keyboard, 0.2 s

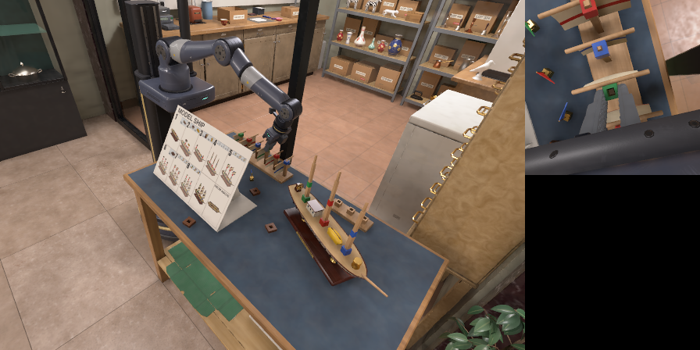R 76 642 1005, -27 93 27, 70 0 71, 17. Base. Camera 1506, 5 62 78, 100 -8 0

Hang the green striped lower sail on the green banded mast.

> a8 r31 s4 q3 x17
